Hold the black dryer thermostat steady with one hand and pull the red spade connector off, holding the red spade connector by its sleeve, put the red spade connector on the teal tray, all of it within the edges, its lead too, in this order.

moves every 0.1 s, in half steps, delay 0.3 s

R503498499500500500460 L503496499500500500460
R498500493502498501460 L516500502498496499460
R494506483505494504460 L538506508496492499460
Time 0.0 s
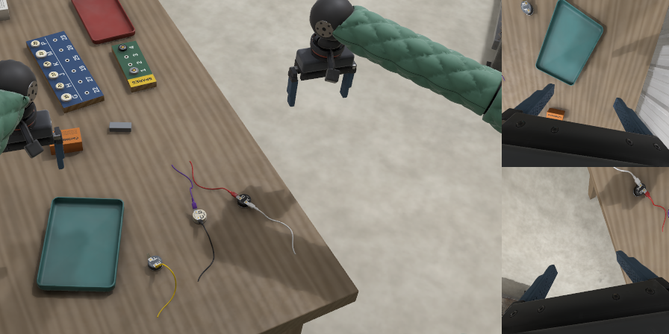C549 R556799557500600500404500470110e663760491 L415796494500600500404500471110e389757371

R486512469508488507460 L566516517493488495460
R482520459512484509478 L593522525490482492460e527500568
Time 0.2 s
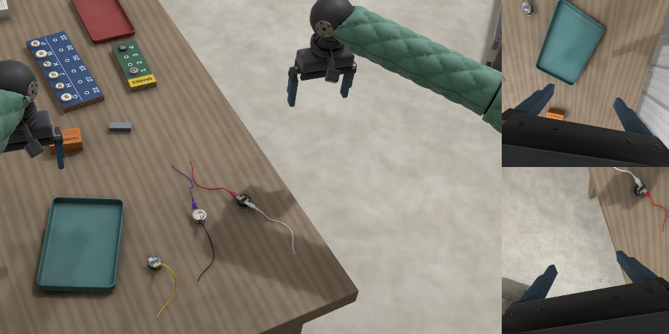C549 R556799557500600500405500470089e664760491 L415796495500600499405500470092e390757371

R474524451515480510500 L606526530488480491473e535496578
R471526446517478513500 L610526532488478491500e539494582
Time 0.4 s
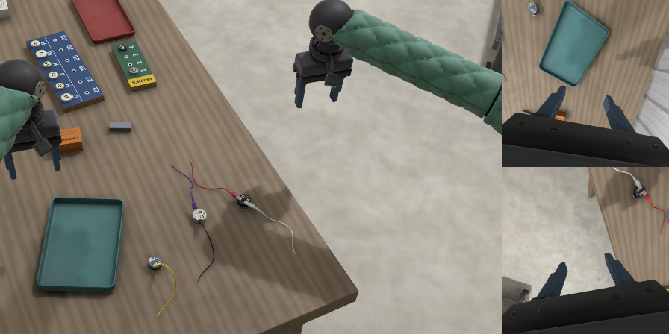C549 R555800555499600502405499468060e664761491 L419797496501600498406500467060e390757373

R470526444517478513500 L608528531488478491500
R468526443517478513500 L609528529488478491500
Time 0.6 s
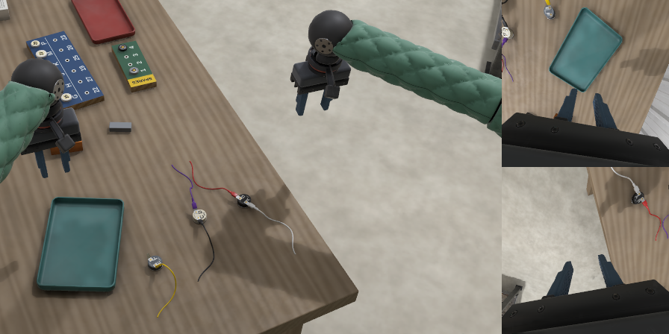C549 R551803549494600508408498460048e669763490 L432801500505600493409502459024e394756381

R468526443515478512500 L609528529488478491500e543510583
R468524443515478512500 L608526531488478491500e546508580
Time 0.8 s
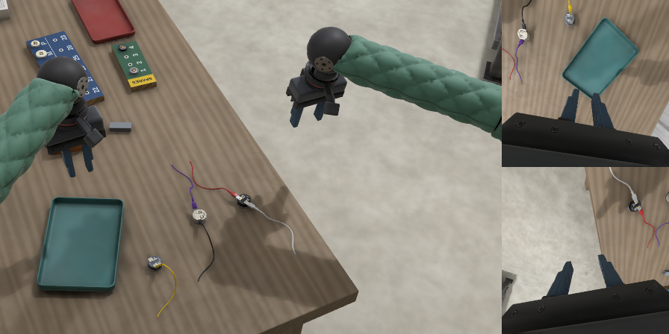C549 R549805545490599512411497454048e670764490 L440803502508599491412503453024e396755385

R468524443517478513500 L610528532488478491500e548514581
R468526443517478513500 L610528532488478491500e552516582
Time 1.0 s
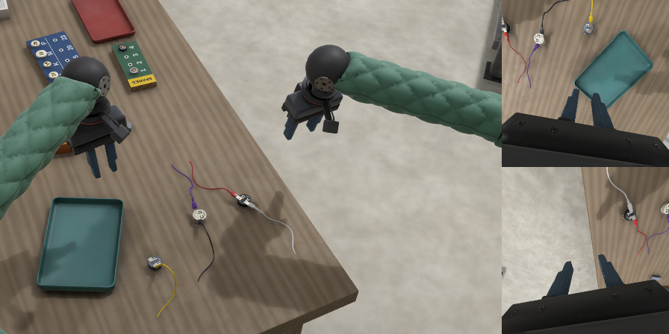C549 R545809538484597518416496446048e674767489 L454807506513598486417503445024e401756395

R468526443517478513500 L610528532488478491500e553516578
R467526440517478513500 L610528532489478489500e554520576
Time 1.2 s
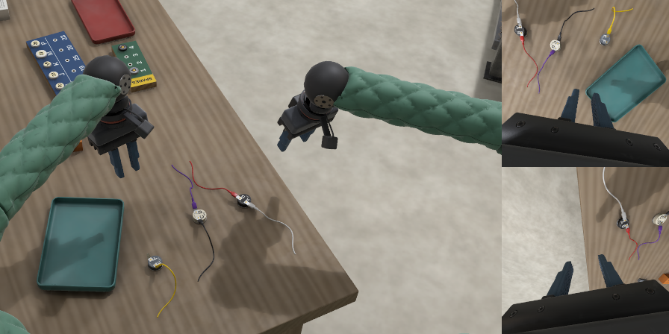C549 R541812532478595522421496439048e676769489 L465810510517597483421503438024e405756402

R466530444515478512500e500526504 L608530526489478489500e552524571
R459538446515478512500e492530510 L609536523490480492500e553528569
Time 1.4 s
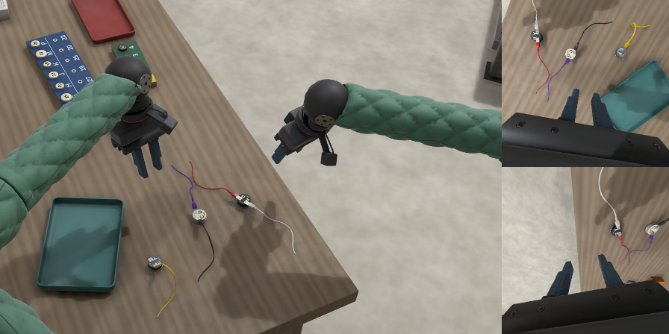C549 R539814528474593525425496434048e676770489 L474812512520596481425502434024e408757405

R455546455514482509500e482534514 L603544516491484495500e550532564
R455550466510486508500e472538517 L596548511494488493500e545534556
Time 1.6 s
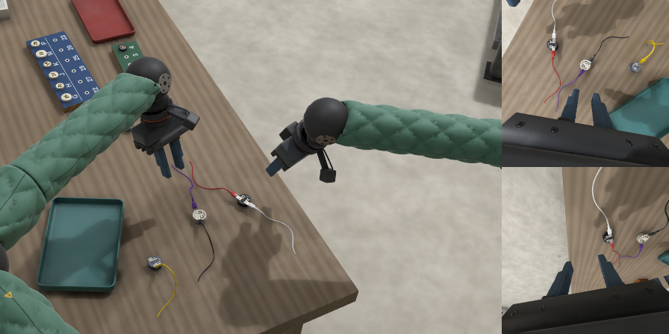C549 R535817522468590528430497429048e678772489 L485816516525594479431502428024e412757412

R460544476506490507500 L582546504496492494500
R472532485505494504500 L562532500499494497500
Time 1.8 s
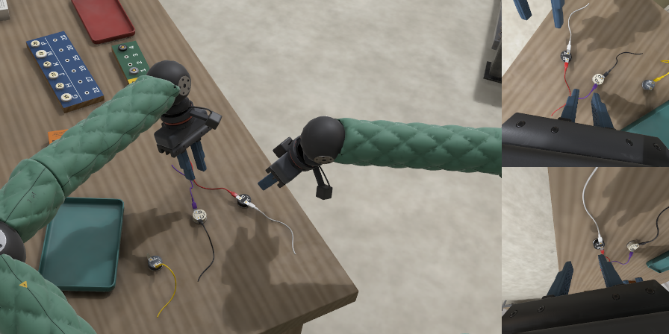C549 R531822517462588530436498423048e678774489 L496820518528593477436501423024e417759418

R485518490 L537518499
R494504493 L514504497501498498500
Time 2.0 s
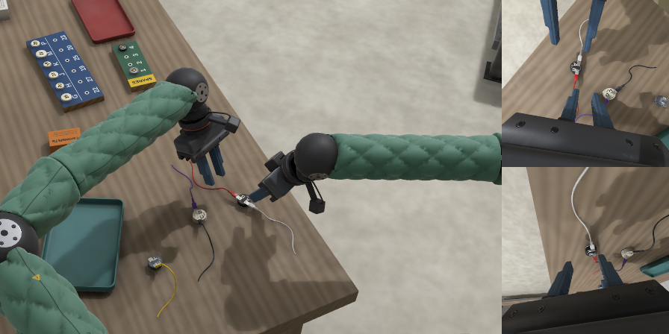C549 R526828514458585531440499420048e674778491 L508827519532592476439500420024e423763425

hold
L499496497
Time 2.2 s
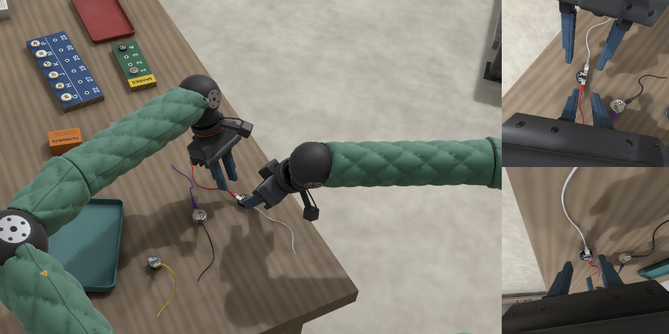C549 R524831513457585531441500419048e673780492 L512829520532592476440500420024e425764427

L500496500500500500500
hold
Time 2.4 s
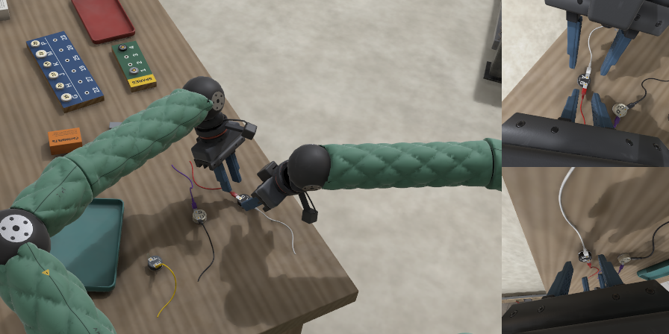C549 R524831513457585531441500419048e673780492 L512829519533591476441500419024e425764427

hold
R499494497
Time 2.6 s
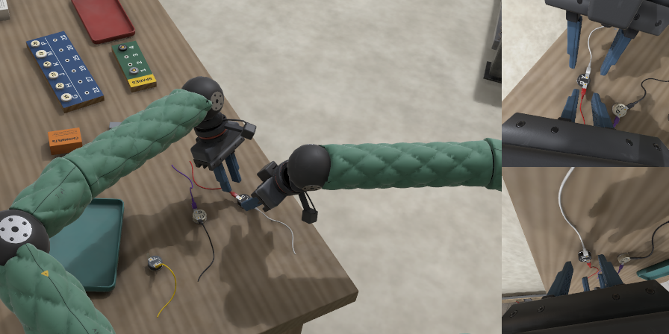C549 R524831513457585531441500419048e673780492 L512829519533591476441500419024e424764427

hold
hold
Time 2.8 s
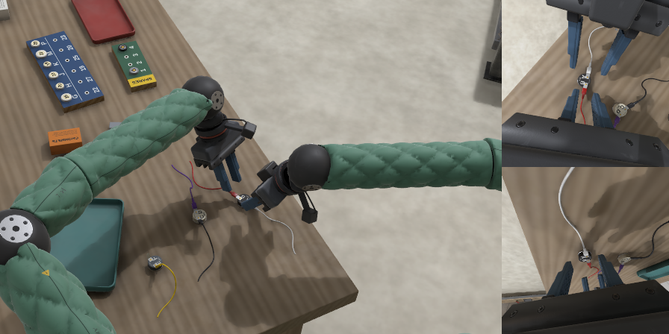C549 R524831513457585531441500419048e673780492 L512829520533591476441500419024e425764427

L499498497
hold
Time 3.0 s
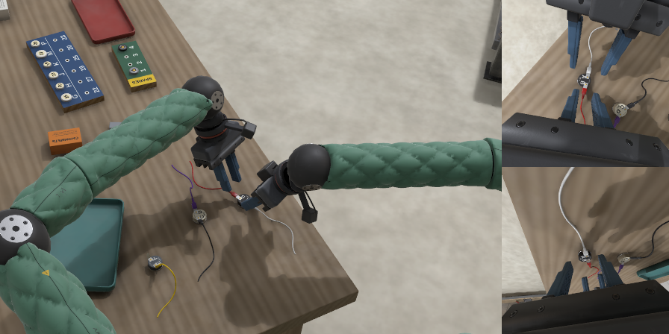C549 R523831513457585531441500419048e673780492 L512829520533591476441500419024e425764427

R496500499 L499500497
R487508506 L501512498
R479516516500502500500 L503522499500502500500
R478522517 L503528499
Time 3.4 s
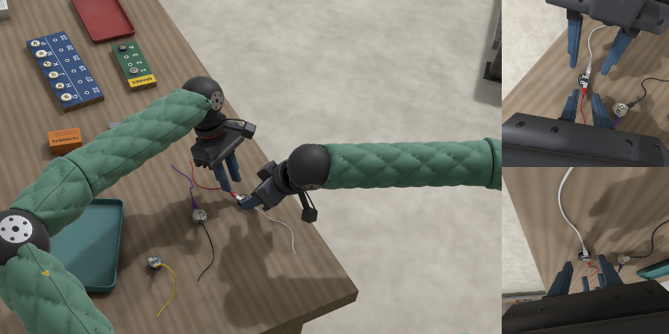C549 R523830513457585531441500419048e673780492 L512829520533591476441500419024e425764427

R484524513 L501524496
R492522505 L502522494e508516512
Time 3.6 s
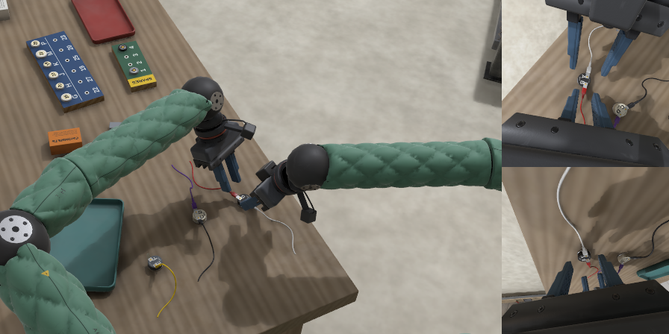C549 R522831513457585531441500419048e672780492 L512830520533591476441500419024e424765427

R494518500 L504516495
R496508499
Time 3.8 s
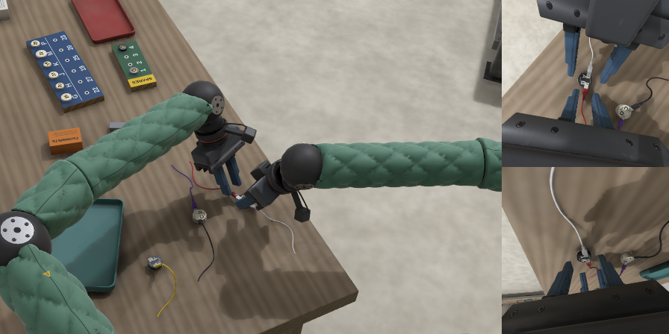C549 R520835516458585532440500420048e669783494 L513834520533591475440500420024e425767428

L501502496
hold
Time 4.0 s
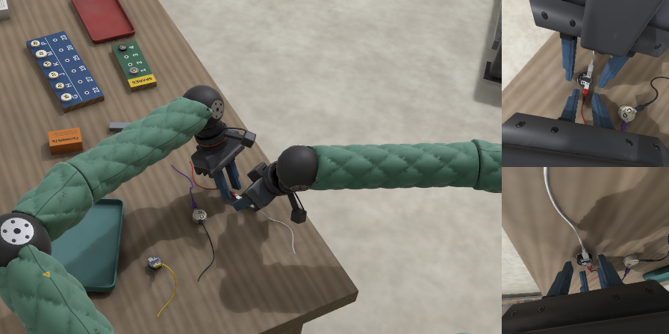C549 R519837517458585532440500420048e668784494 L513837519533591475440500420024e425767428

R499498497500500500460
R499498497500500500460
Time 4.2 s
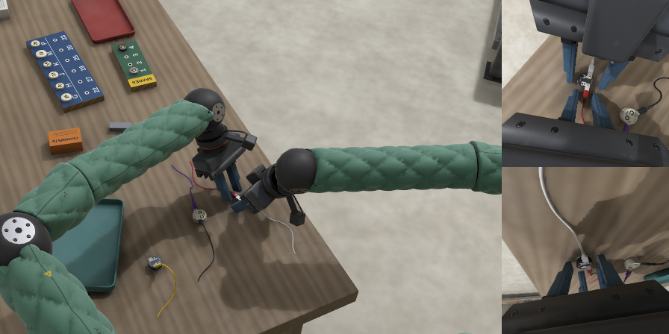C549 R519838517458585532440500420048e668784494 L513837519533591476440500420024e425768429

R501496498500500500460
R501496496500500500460
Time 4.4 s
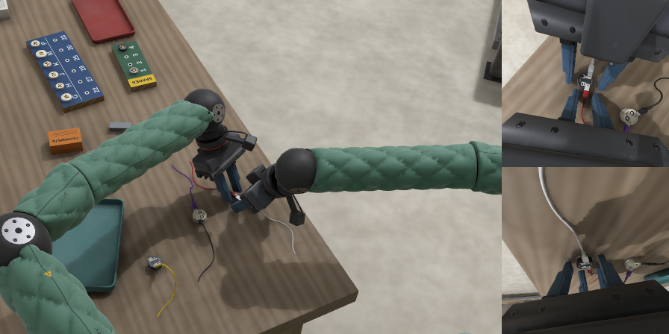C549 R519838517457585532440500420048e668784494 L513838519533591476440500420024e425768429

R501496496500500500471
R499498497
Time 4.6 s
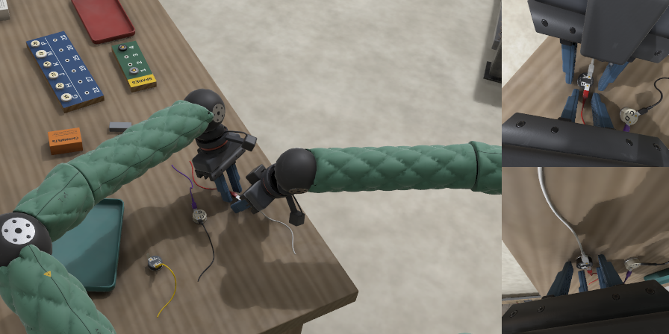C549 R518838517457585532440500420045e668784494 L513838519533591476440500420024e425768429

Re490500503
hold
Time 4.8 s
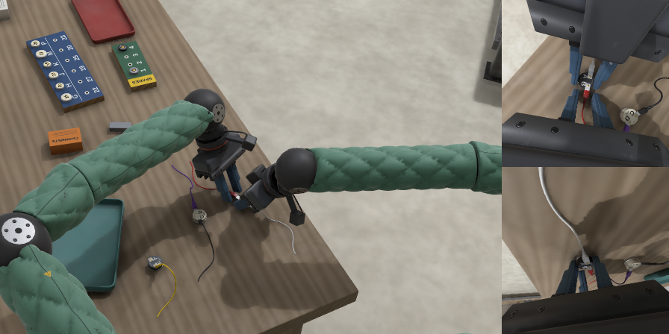C549 R519838517457585532440500420028e668784494 L513838519533591476440500420024e425768429

hold
hold
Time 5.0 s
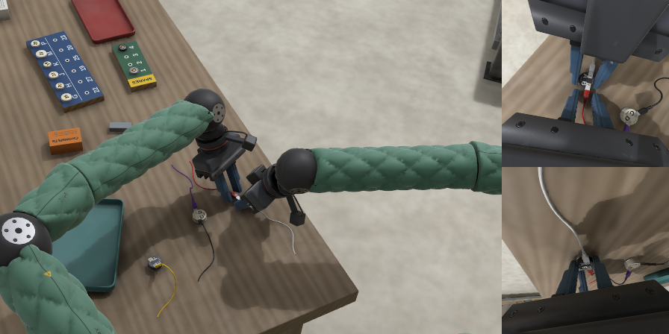C549 R519838517457585531440500420028e668784494 L513838519533591476440500420024e425768429

hold
L499496497
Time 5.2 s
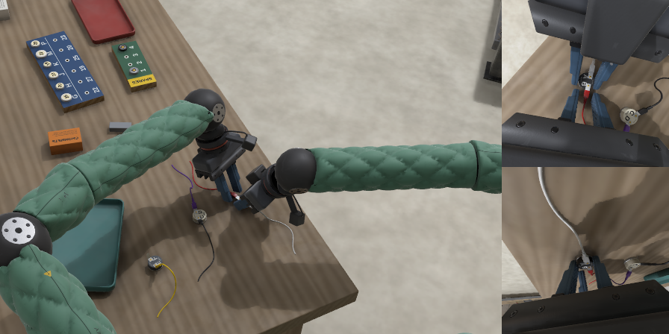C549 R519838517457585532440500420028e668783494 L513838519533591476440500420024e425767429

L500494496
hold
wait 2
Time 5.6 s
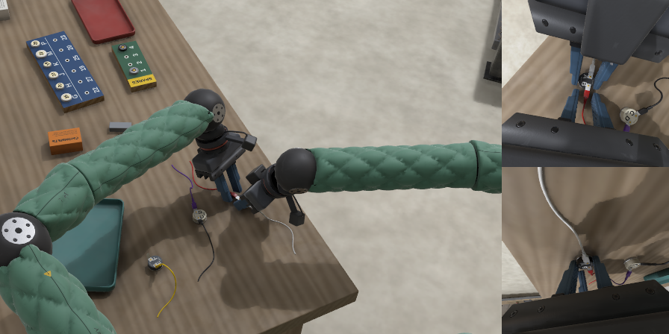C549 R519838517457585531440500420028e668783494 L513838519533591476440500420024e425768429

L501496498500500500476
hold
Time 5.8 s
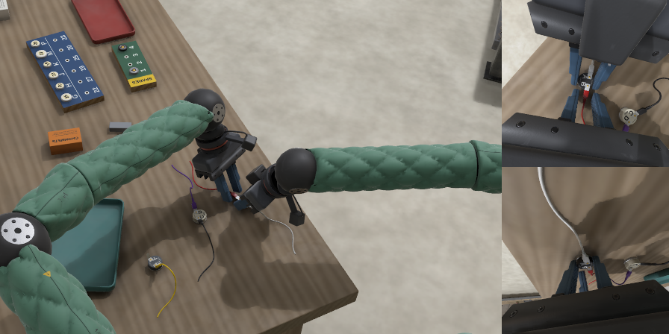C549 R519838517457585531440500420028e668783494 L513837519533591475440500420024e425767428

hold
hold
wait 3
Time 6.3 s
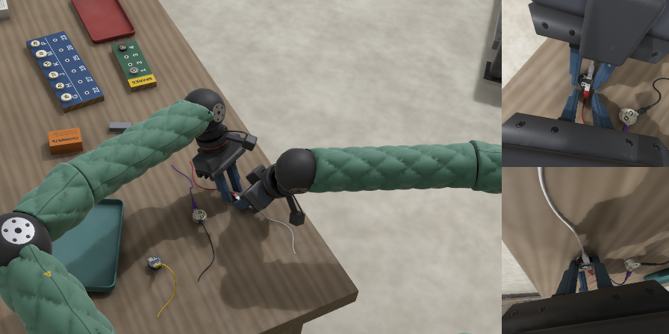C549 R519838517457585532440500420028e668783494 L513837519533591475440500420023e425767428

hold
L498498499
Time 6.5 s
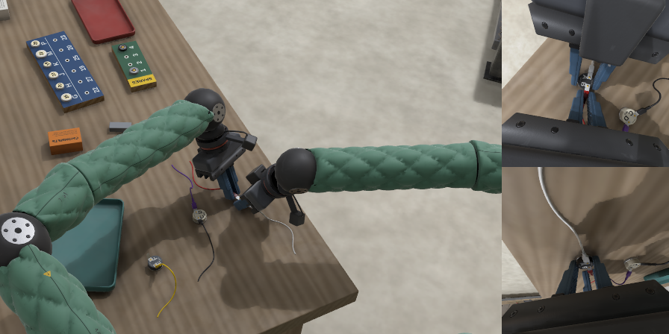C549 R519838517457585532440500420028e668783494 L513837519533591475440500420009e425767428

L493498502
L490498503500496500500
L485498505502482501500
L484496507502476501500
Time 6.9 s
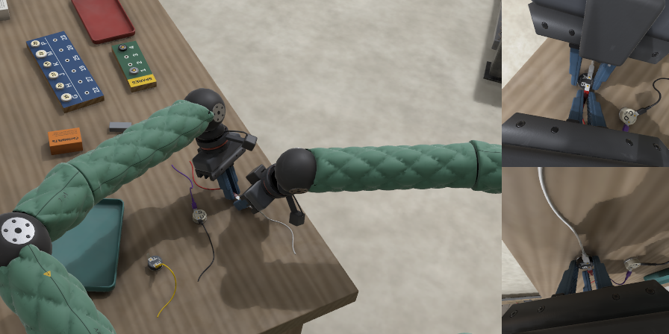C549 R518838517457585532440500420028e668783494 L513837519533591475440500420009e425768428

L485496505501496503500
L489496506501522503500
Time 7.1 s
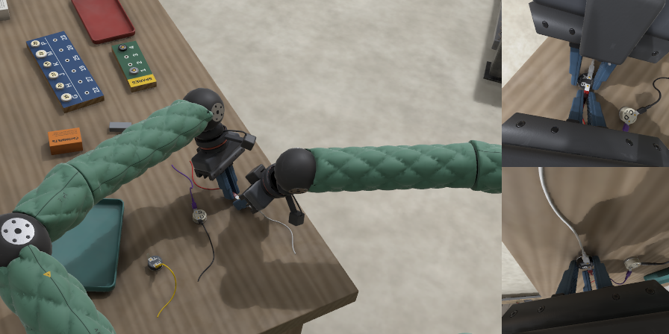C549 R518838517457585532440500420028e667783494 L513837519533591475441500420009e424768428

L492496505501536503500e532510529
R508500495 L492496505501532503500
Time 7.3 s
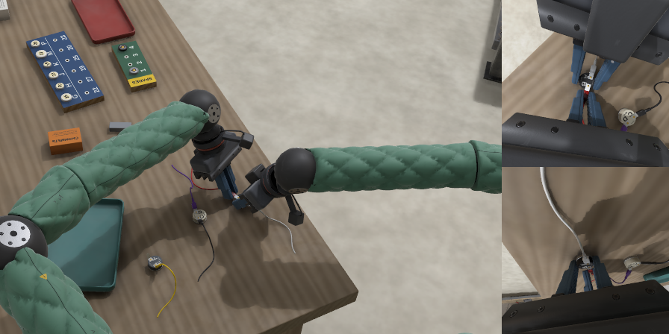C549 R518838517456584532440500420028e667784494 L512837520536591478447500415009e423768427

L490496503503506503500
L489496500503478503500
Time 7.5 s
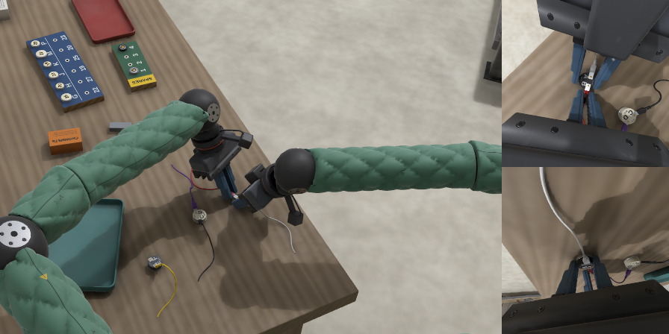C549 R518838517457584532440500420028e667783494 L512837520534591476442500419009e424769428

R507500494 L487496499501462503500
L487496499501466503500
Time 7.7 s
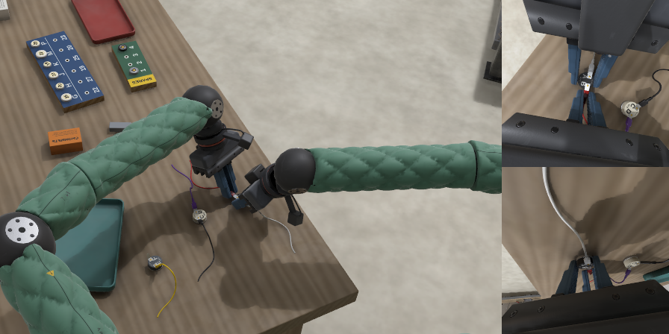C549 R518838517456584532440499420028e667784494 L512837520531591472433500426009e426769430

L489496502501494503500e505500504
L490496503501522503500
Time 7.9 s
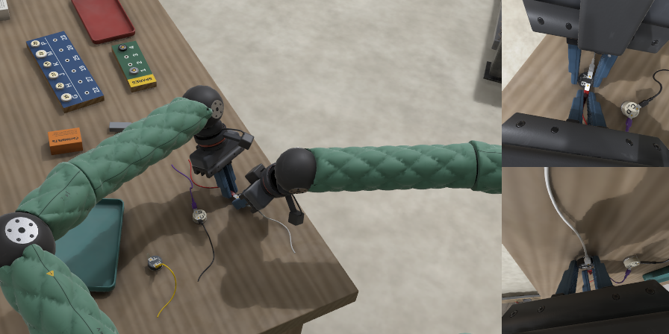C549 R518838517456584532441499419028e668784494 L512837520533591475440500420009e424768428

L492496505501538503500
R508500497 L492496505501534503500
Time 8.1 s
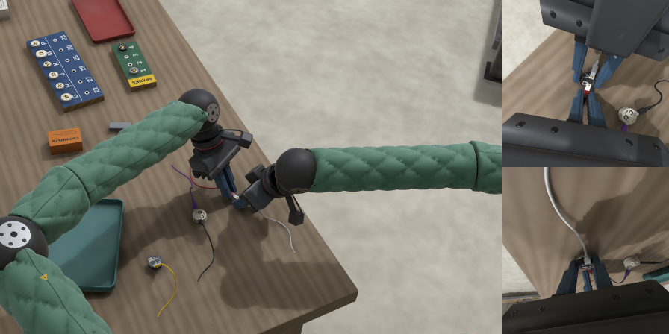C549 R518838517456584532441499420028e668784494 L512837520536591478448500415009e423768427

L490496503501506503500
L489496500501476503500
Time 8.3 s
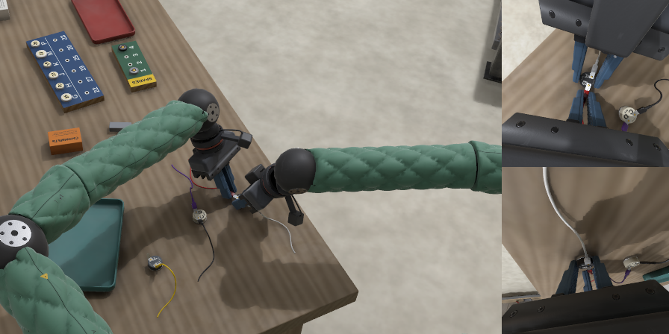C549 R518838517456584532440500420028e667784494 L512837520534591476442500418009e424768428

L487496499501462503500e484500485
R507500494 L487496499501468503500e491494490
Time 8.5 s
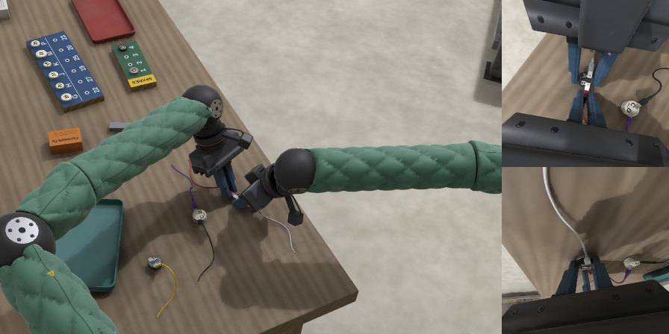C549 R518838517456584532440499420028e667784494 L512837520531591471431500427009e426769430

L489496502501494503500e506502507
L490496503501522503500
